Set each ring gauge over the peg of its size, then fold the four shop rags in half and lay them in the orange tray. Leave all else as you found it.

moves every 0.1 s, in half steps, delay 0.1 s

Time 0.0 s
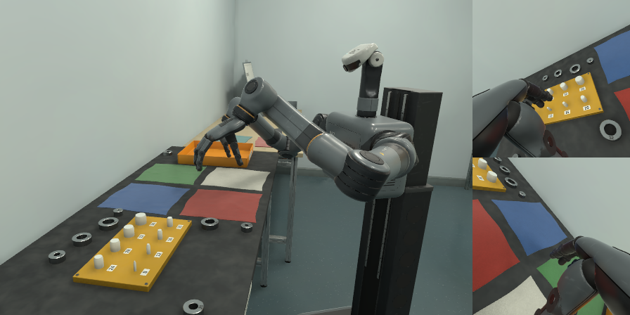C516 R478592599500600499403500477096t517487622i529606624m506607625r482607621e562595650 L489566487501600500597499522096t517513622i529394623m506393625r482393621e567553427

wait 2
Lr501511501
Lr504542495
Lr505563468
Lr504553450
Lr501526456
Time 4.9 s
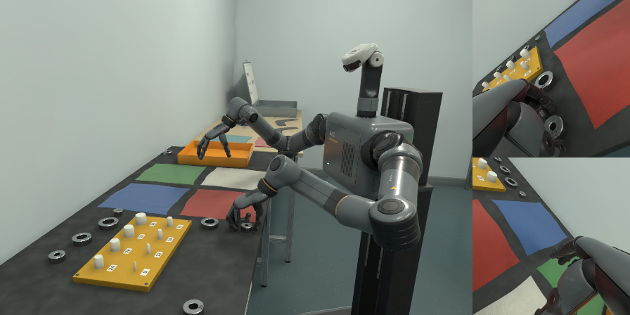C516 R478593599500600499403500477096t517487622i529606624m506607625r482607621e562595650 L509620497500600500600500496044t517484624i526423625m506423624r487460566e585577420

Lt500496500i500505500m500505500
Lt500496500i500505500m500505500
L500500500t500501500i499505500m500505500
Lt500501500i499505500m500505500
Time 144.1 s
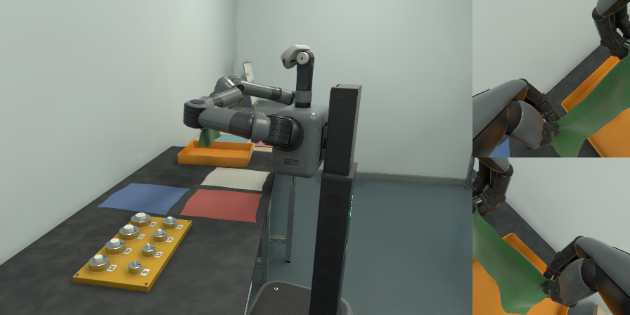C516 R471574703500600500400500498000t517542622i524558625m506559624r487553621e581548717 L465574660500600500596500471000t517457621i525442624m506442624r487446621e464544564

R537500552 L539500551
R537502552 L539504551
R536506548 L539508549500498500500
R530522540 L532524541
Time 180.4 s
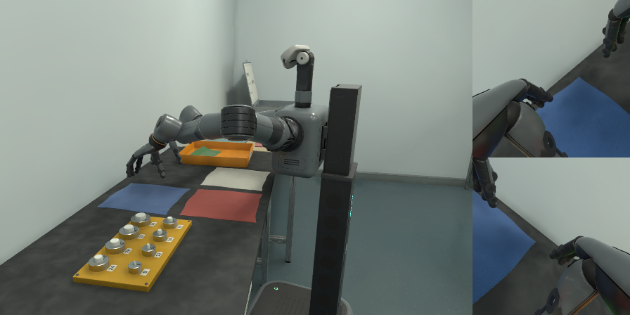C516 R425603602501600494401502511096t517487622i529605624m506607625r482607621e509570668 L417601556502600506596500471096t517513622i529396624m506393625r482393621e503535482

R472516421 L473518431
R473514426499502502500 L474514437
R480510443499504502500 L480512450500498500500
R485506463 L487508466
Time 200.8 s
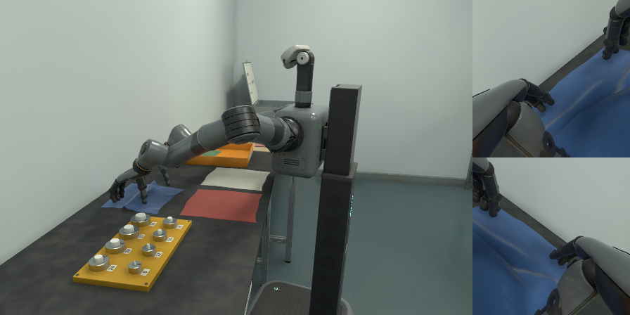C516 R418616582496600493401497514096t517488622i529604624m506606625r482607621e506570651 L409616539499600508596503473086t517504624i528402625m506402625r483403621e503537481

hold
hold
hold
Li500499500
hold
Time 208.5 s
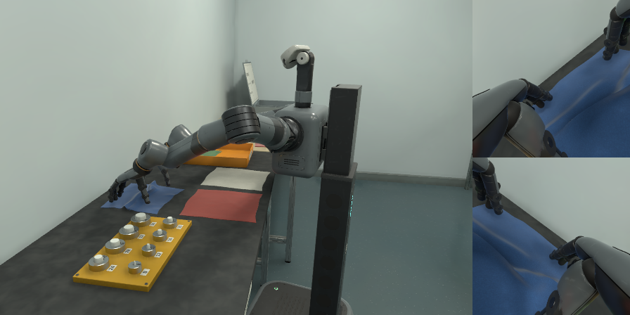C516 R418617582496600493401497514096t517487622i529604624m506607625r482607621e506570651 L409616539499600508596503473096t517513622i529394623m506394625r482393621e503537481

R500506500 L500508500
R500512500 L500512500
R500516500 L502514499
R500516500 L502514501
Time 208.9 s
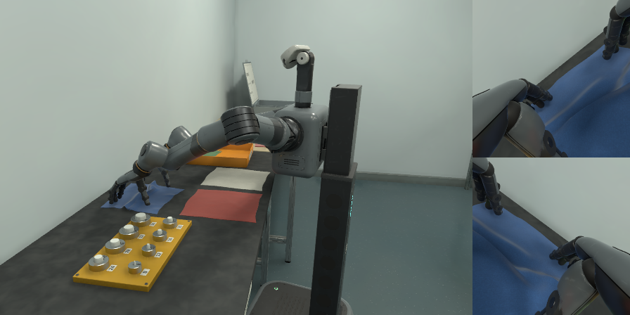C516 R418618582496600493401497514096t517487622i529604624m506607624r482607621e506571651 L409618539499600508596503473096t517513622i529394623m506394625r482393621e503538481

R502514499 L502512501
R502510501501500502500 L500510500
R501508502 L500508500
R500508500
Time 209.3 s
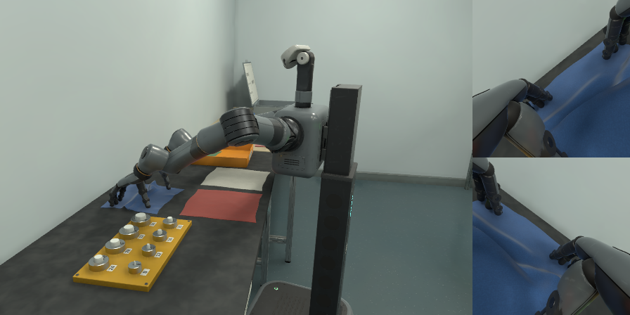C516 R418620582496600494401496514096t518487622i529604624m506607624r482607621e506572651 L409621539499600508596503473096t517513622i529394623m506394625r482393621e502539481

Rt499500500 L500506500
hold
Rt499500500
Lt501499500
hold
Rt499502500i500499500m500497500r500497500 Lt500497501i500502501m500502500r500503500
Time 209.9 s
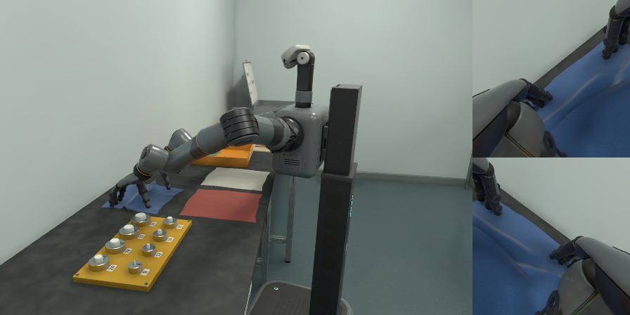C516 R418620582496600494401497514096t517487622i529604624m506607624r482607621e506572651 L409621539499600508596503473096t517514621i529394623m506393625r482393621e502539481

R496508501t499503500m500496501 L498506501t500489503i499507502m500506500r501508500
R494508502t499506501i500498500m500493500r500496500 L494506502t500483504i499510503m500507500r501509500
R492508502t499508502m500492501 L492506500t500482504i499510502m500508500r501508500
R490508503t499508503i500500499m500494501 L490506501t501482504i500507501m500506500
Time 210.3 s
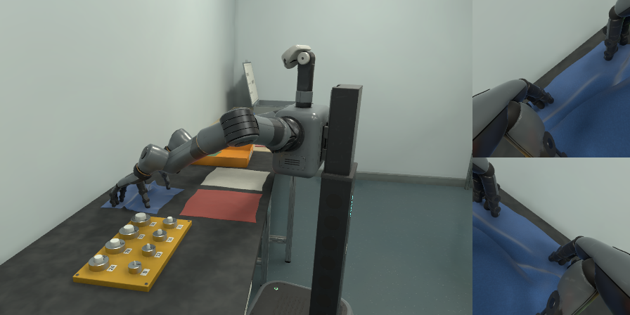C516 R418620582496600494401497514096t517488621i528599626m506605624r482603622e506572650 L409621539499600508596503473094t516510622i528401626m506398624r483401621e502539481

R490508503t500511503i500504499m500498501r500495500 L490506501t501484503i500504500m500505500r500503500
R490508503t500516503i500501500m500498501 L488508501t501482503i500504500m500504500r500503500
R488508503t500525503i500497501m500496501 L487508499t501478502i500506500m500505500
R487510504t501532502i499489502m500493501 L487508499t501474501i500508500m500506500r500502500
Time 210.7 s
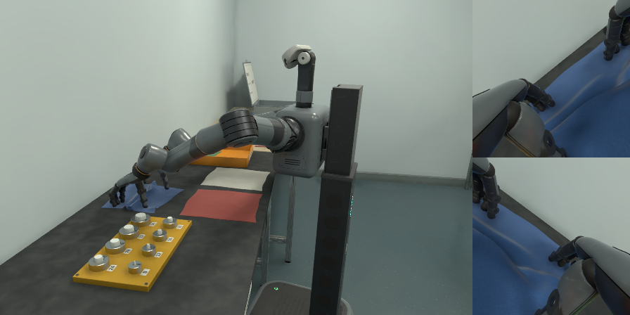C516 R417620582496600493401497513091t517493623i528599626m506602625r483598621e506572649 L408620539500600507596502473082t516504624i528409626m506404624r483405621e501540482

R487510504t501532501i499488502m500493500 L486508502t501473500i500508500m500506500r500502500
R487512506r500499500 L484510502t501474499i500507500m500505500r500503500
R485514506t502524499i500495500m500496500r500497500 L484512500t502477498i500507499m500505500r500504500
R483514507t501516498i500499499m500498500 L484512500t501511498i501493498m500501500r500502500
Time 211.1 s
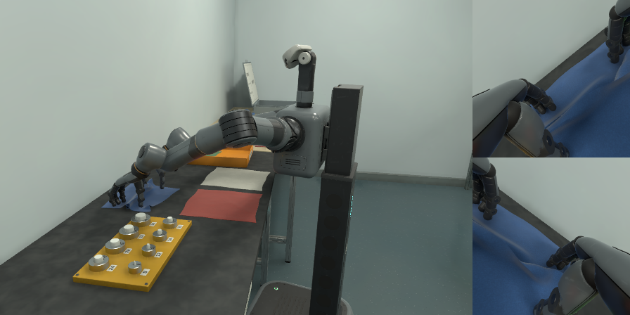C516 R417619582496600493401497513063t517511625i527586628m506594625r483597621e506572648 L407620539500600507596502473057t517489625i527419626m506411624r483409621e500541482

R483516505t500488499i501513497r500499500 L484512500t500505499i501494499m500503500r500505500
R483516505i501509497m500496499r500496500 L484512500t500506498m500501500r500503500
R487514506t500489499i500500498 L490512501t500502499i500499500
R493514504501500502500i499493499m500495500r501493500 L494510500t500498500i500502500m500502500r500502500
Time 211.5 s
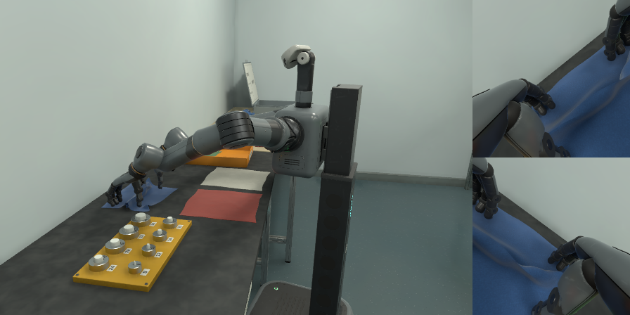C516 R414620583496600493401497514071t518505625i528594625m506591625r483594621e506571648 L405620540500600507596502473068t517497623i527413625m506413624r484413621e499541482

R494514502t498494499i500497500m500495500r500496500 L493508498t500492501r500505500
R494514500i500496500m500495500r501494500 L491508498t501482500i499508500m500505500r501506500
R494512502i500496500m500495500 L489510499t501471498i499512499m500507499
R494512502i499493500m500495500r500496500 L489510499t501468497i499513499m500507499
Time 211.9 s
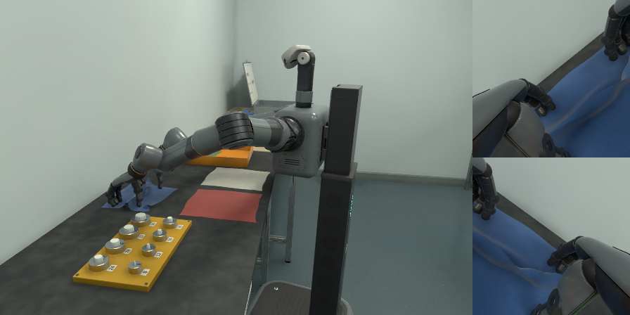C516 R413620583496600493401497514069t518501624i527587625m506586625r484587621e506571647 L404620540500600507596502473063t517497623i527418625m506416624r484418621e498542483

R491514505i500496500m500495500r500495500 L488510501t501468496i499511499m500508499r500504500
R490514503i500496500m500495500 L486510502t502473494i499511498m500510499r501508500
R490512503i500495500m500495500r500495500 L486508502t500507501i500495501m500501501r500503500e495498504
R493512504m500495500r500495500e498496499 L490506501t499515503i501494501m500500502r500503500
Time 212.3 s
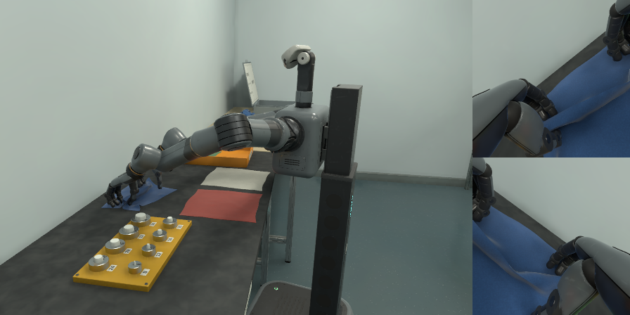C516 R412620583496600493401497514067t518497624i527581625m506580624r484582621e505571646 L402621540499600508596503473018t518464620i525433623m506427623r485424621e497543483

R495512504t499501500i500495500m500496500r500495500e498492501 L492506500
R493512504t499509501m500499500r501493500e498490501 L494508500t499507502i500501500m500501501r500504500
R491512505t499521501i499492498m500496499e498490499 L496508499t499501501i500503500m500499500r501507500
Rt500532500i499487497m500493499e498492501 L494510500t500494499i499506499m500501499
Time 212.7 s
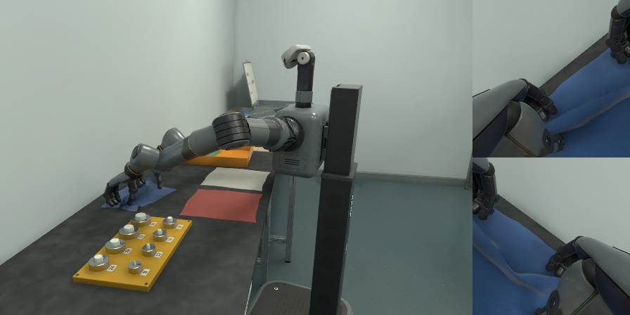C516 R411620583496600493401497514065t518494623i526576625m506577624r485575621e505569645 L401620540499600508596503473032t518475623i526426625m506427625r485426621e496542484

R490512507t500533500i499488497r500498499 L492510500t500486497i499510498m500504499r500505500
R486512508t501531498i499491498m500494499r500497500e500492500 L489510499t501479494i499513497m500507498
R483514507t501527497i499493499m500494499r501494500e499490498 L487508499t501479494i499511498m500507499r500502500
R483514507t501526495i499493499m500492499r501492500e499492496 L488508501t501486495i499509498m500507499r500503500
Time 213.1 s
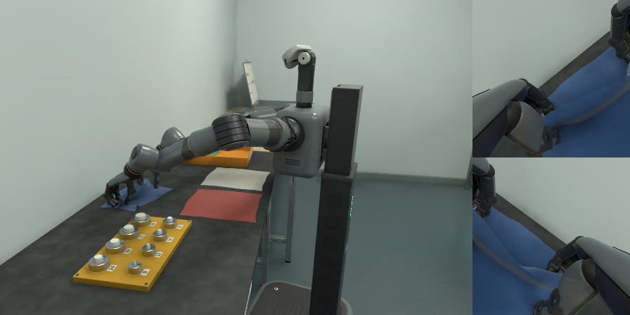C516 R410620584497600493401498513037t517513624i525562622m506570623r485572621e505566645 L400621540499600508596503473009t518460619i525438622m506431623r486433621e495543484

R487514506t501525495i499491499m500490499r501490500e499494496 L490506501t501492497i500506498m500506499r500503500
R487512506t501523495i499491499m500490500r501490500e499494498 L492506500t501492497i499507498m500505499r500504500
R487510504t501517496i499492499m500491500r501491500e501494496 L492506500i499508498m500504499
R490510503t501511497i499492499m500492500r501491500e498494492 L492504500t501491497m500504500r500502500
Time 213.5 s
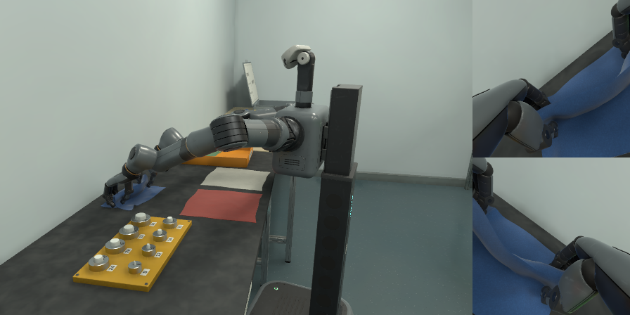C516 R408620584496600493401497513003t518536620i524552621m506558622r486560621e504564644 L399621541499600508596503473000t518455618i525440623m506437622r486438620e495544484

R494510502t501510497i499491498m500492499r501493500e498490494 L492504500i499509497r500501501
R494510502t501512496i499489497m500492499r501492500e499492496 L490506501t501490496i499510497m500504500r500502500
R494510502t501514495i499488496m500492498r501493498e498492494 L489506499t501489496i499511497r500502500
R492510502t501515495i499487496m500492498e500494494 L489506499
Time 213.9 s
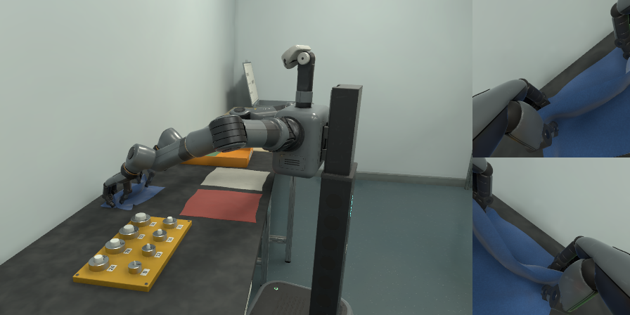C516 R407620585495600494401496513000t518535621i524551623m506552623r487553622e504562643 L397621541499600508596503473000t518456619i525440623m506440622r486441621e494544485

R492510502t501517494i499486495m500492498r500495498e500494494 L490506501t501487495i499512496m500503499r500502500
R493510504t502518494i499486495m500492498r500498499e498492494 Lm500504499
Rt502520493i499486494m500491497e499500498 L494508500
Rt502521493i499485494m500491497r500499500 L494508500i499513496
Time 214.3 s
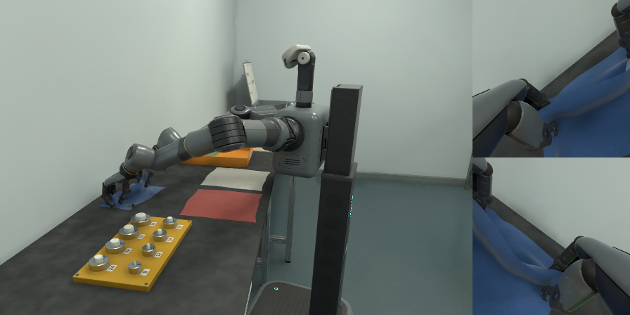C516 R406620585495600494401496513000t518533622i524548624m506549624r487547620e504559641 L397621541499600508596503473000t518456619i525440624m506441623r486443621e493545485

Rt502523492 Lt501486494i499513495r500501500
Rm500491497 Li499514495
Rt502526491i499487493m500491496r500499500 Lm500504498
hold
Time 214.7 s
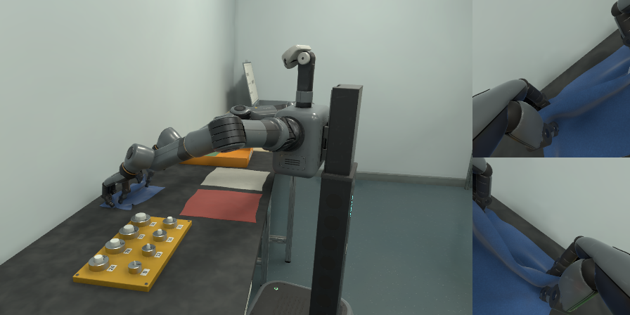C516 R406620585495600494401496513000t518531623i523546623m506548625r487547620e504559641 L397621541499600508596503473000t518456620i525440624m506441623r487444621e493545485

Lr500501500
Rr500499500
Ri499485493
L496506499
R496506501r500499499 L496498499
R496494501e498486499 L496488499
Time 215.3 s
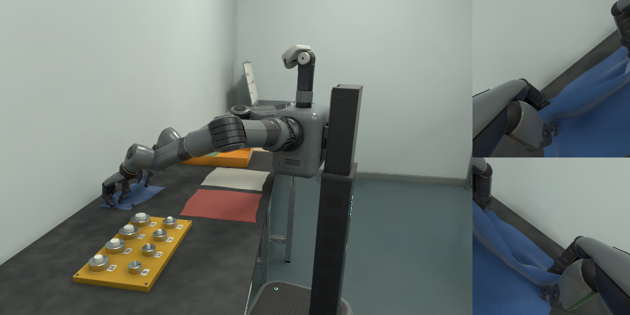C516 R406620585495600494401496513000t518532623i524548624m506548625r488546620e504559641 L397621541499600508596503473000t518456620i525440624m506441623r487444621e493545485

R497478503e497476503 L496474501
R499462502e497474505 L498458501
R504456501e498474509 L504452501
R507454502 L509454502
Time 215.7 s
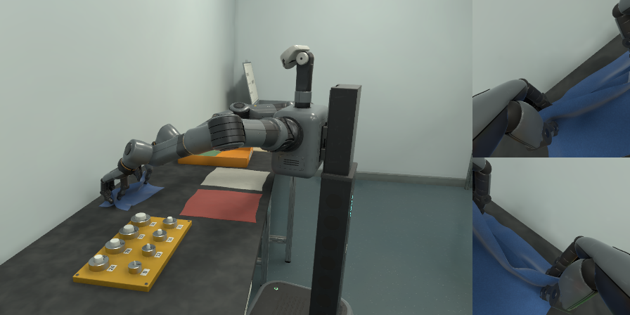C516 R405616585496600494401497514000t518532623i523547624m506549625r488545619e504556642 L396615541499600508596503473000t518455620i525440624m506441623r487444621e494543485

R507456504 L509456502t502486494
R509458504 L509458504
R512458507 L512460507
R515458508 L512458507
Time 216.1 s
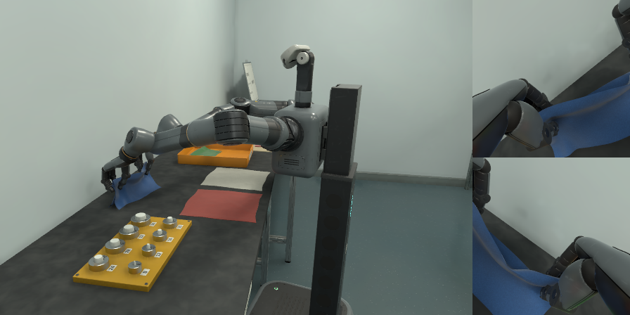C516 R407606586495600494401496514000t518532623i524547624m506549625r488545619e504550645 L398606541499600508596503473000t518455620i525440624m506441623r487444621e497539484

R515456508 L515456508
R514458506 L514458506
R514460506e504470515 L514458505
R514460505 L514460505
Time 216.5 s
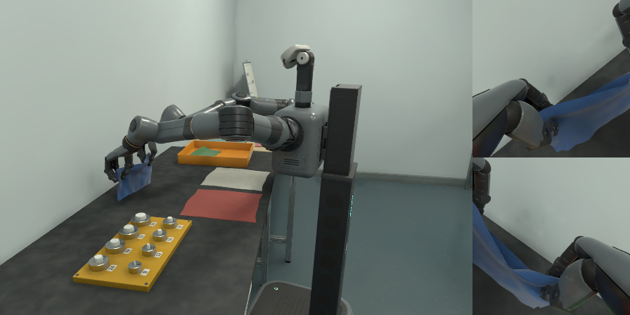C516 R411596587495600493401496514000t518532623i524547624m506549625r488545619e505543651 L401595543499600508596503473000t518455620i525440624m506441623r487444621e501536483

R512460505 L514462505
R512462505 L512464507
R510472506 L510472506
R507482504 L507480502
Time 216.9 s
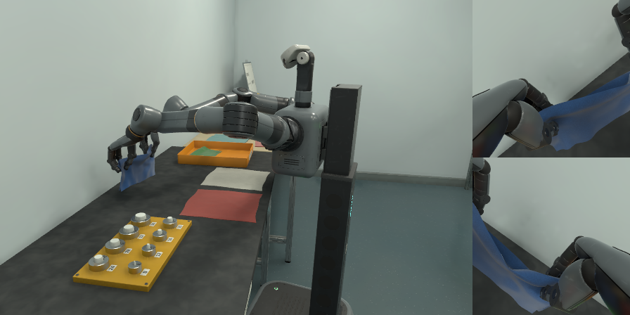C516 R413588588495600493401496514000t518532623i524547624m506549625r488545619e505540653 L403588544499600508596503473000t518455620i525440624m506441623r487444621e502534483

R504490501 L502488501
hold
R500500500
hold
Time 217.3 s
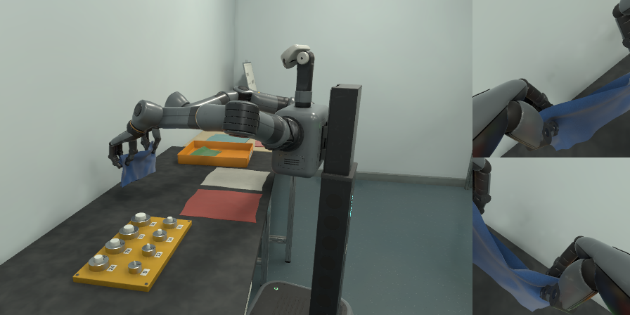C516 R414586589496600493401496514000t518532623i524547624m506549625r488545619e506538654 L404585544499600508596503473000t518455620i525440624m506441623r487444621e503534482

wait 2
R501500502
hold
R501500502
hold
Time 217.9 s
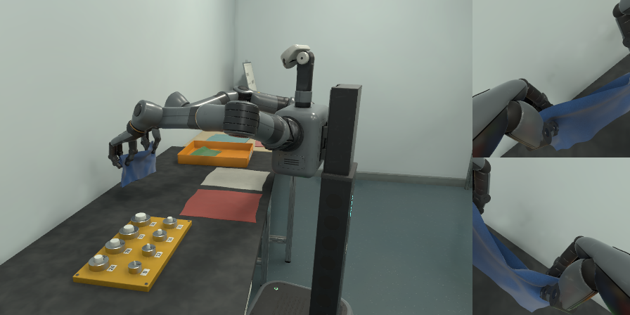C516 R414586589496600493401497514000t518532623i524547624m506549625r488545619e506538654 L404586544499600508596503473000t518455620i525440624m506441623r487444621e503534482

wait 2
R513498515 L512498513
R523496531 L525496530
R536492548e517486562 L536492546
R543490559499500498500e524484570 L543490557
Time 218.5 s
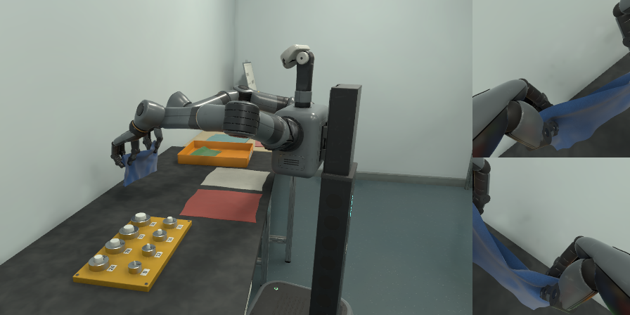C516 R417585593495600493401496514000t518532623i524547624m506549625r488545619e508537663 L408585549499600508596503473000t518455620i525440624m506441623r487444621e503533482

R546490562e528484571 L548490559499502498500
R546492562e532488570 L548492559
R546492560499500496500e535490567 L548492559
R546492560e539492564 L546490560
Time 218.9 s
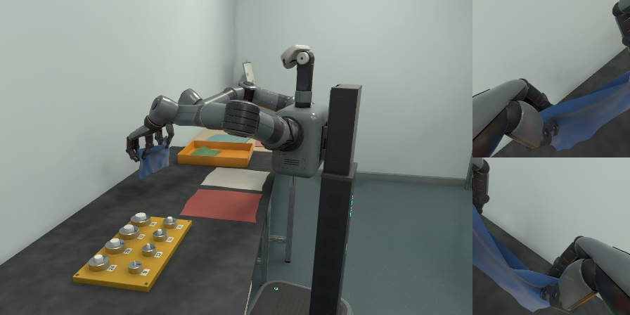C516 R426583605496600493401497514000t518532623i524547624m506549625r488545619e513535675 L416584560500600507596502472000t518455620i525440624m506441623r487444621e503533483

R548492561501500498500e542492561 L546490560499500498500
R548492561501500498500e545492558 L548492559
R546490562e548492555 L548492559
R546492560 L547492558
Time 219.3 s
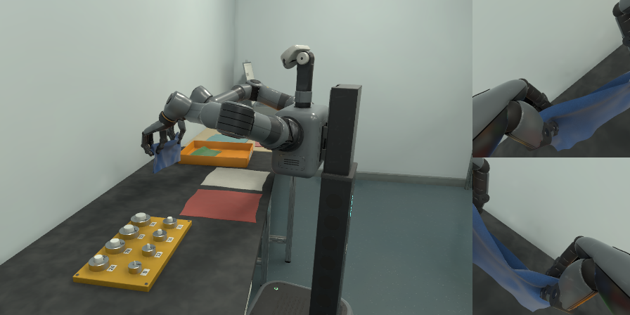C516 R436582618497600493401498514000t518532623i524547624m506549625r488545619e522533688 L427582573501600507596501472000t518455620i525440624m506441623r487444621e499535485

R546492562501500496500 L547492558499500498500
R544492562 L546492560
R540494564 L542494563501500498500e457506531
R539498566 L539496564e451508541
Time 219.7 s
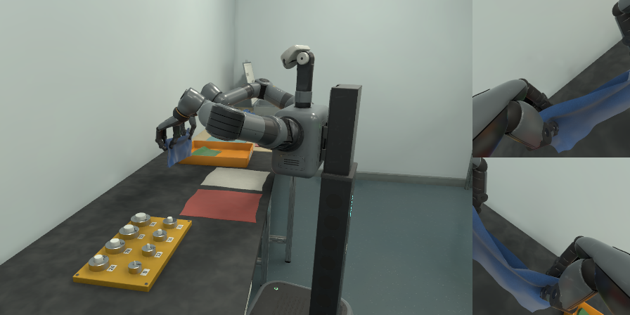C516 R447580633498600493401499514000t518532623i524547624m506549625r488545619e537532702 L438580588501600507596501473000t518455620i525440625m506441623r487444621e489537491

R536500569501498496500 L537498567499500498500
R532500570 L536500569499498496500
R530500571499498496500e564496528 L533500568
R530502571 L533500568499498498500
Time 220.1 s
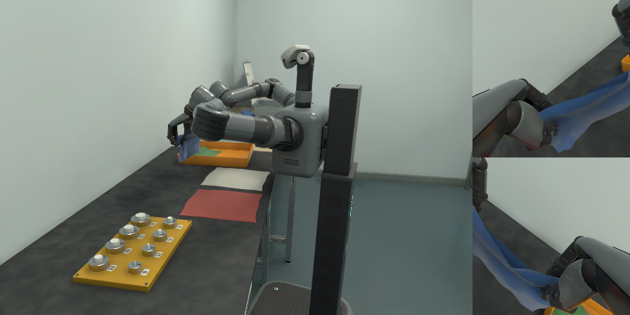C516 R454580646500600493401501513000t518532623i524547624m506549625r488545619e547533708 L445579600503600507596499473000t518455620i525440625m506441623r487444621e479540499

R532500570501498498500 L533500568
R530500571501498498500 L533502568499498498500
R530502571499498496500 L533502568
R530502571499498496500 L534500569499498498500e471496574
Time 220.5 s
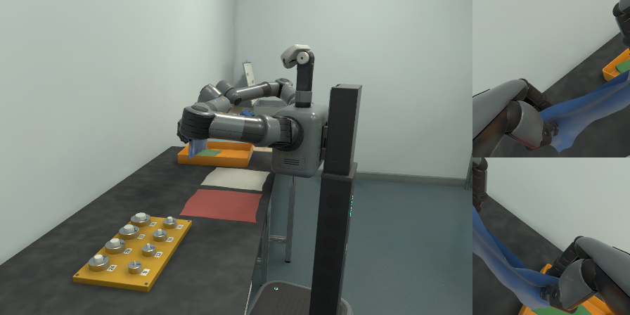C516 R461580661502600493401502512000t518533623i524547624m506549625r488545619e561533713 L452580615504600506597498475000t518455620i525440625m506441623r487444621e469542514

R530500571501498498500 L534500569501498498500
R530500571501498498500 L534500569501498498500
R532500570 L533500568
R532502570499498498500 L531500568499498498500
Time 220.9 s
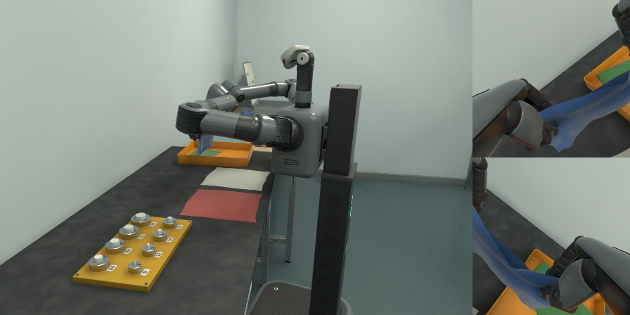C516 R467580676503600492401504510000t518533623i524547624m506549625r488545619e574533714 L460580631506600506597496476000t518455620i525440625m506441623r487444621e463542532

R530500571499498498500 L531500568
R530500571501498496500 L534500569499498498500
R530500571 L533500568501498498500e506492575
R530500571499498498500 L533502568501500498500e512488572
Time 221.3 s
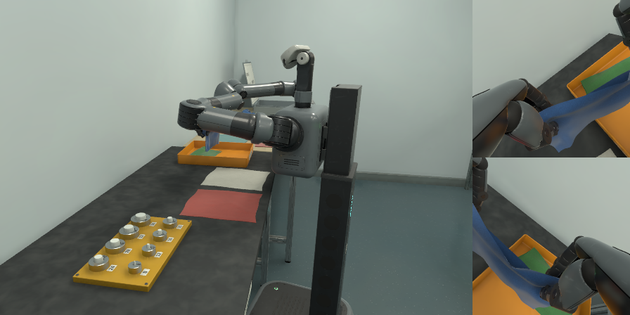C516 R474580692505600492401506509000t518533623i524547624m506549625r488545619e585533714 L467580646507600505597495478000t518455620i525440625m506441623r487444621e462542550

R532502570499498498500 L533502568501498498500
R530500571501498498500 L533500568501498498500
R529500569501498498500 L531500568499498498500
R529504569501498496500 L531504566499498496500
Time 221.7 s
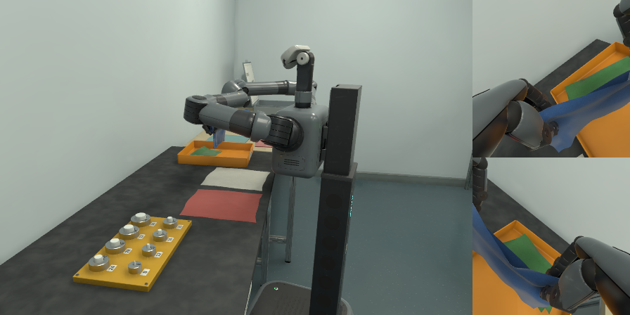C516 R481581707506599492401507507000t518533623i524547624m506549625r488545619e592533712 L475580661508600506598493479000t518455620i525440625m506441623r487444621e466540566

R527522561500498494500 L529520558500498494500
R524538549500498492500 L524538547500500492500
R514554529499500490500 L514554527500500492500
R507558509499500490500 L505560509499500490500e497528503
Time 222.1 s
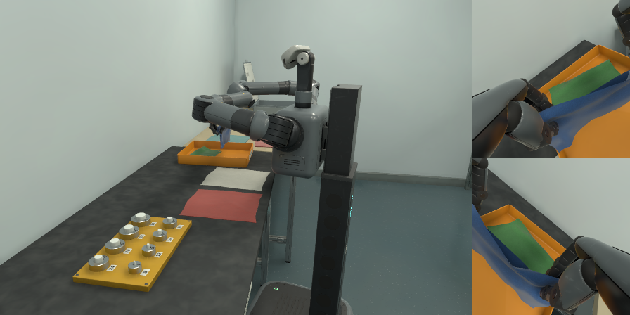C516 R487585720511599492401511506000t518533623i524547624m506549625r488545619e595533712 L481584674512599504597489480000t518455620i525440625m506441623r487444621e471542579

R502550499500500492500 L499550498500500492500e495520495
R501534498501500496500 L499534496500500494500
R502518499501500498500 L501520496
hold
